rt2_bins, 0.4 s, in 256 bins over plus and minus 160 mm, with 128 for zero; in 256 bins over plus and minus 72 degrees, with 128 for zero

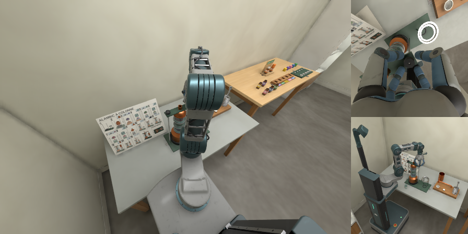R 431 -243 361, 0 0 -100, -96 -28 0, 43, tips 0 -31 158, 31 0 157, 0 31 157, -31 0 157. Base. Camera 8 123 837, 57 -34 -75, -51 -86 0

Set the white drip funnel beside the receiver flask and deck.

0 127 127 141 128 128 130 144 128 114 129 141 128 129 128 142 128 115 128 129 128 128 128
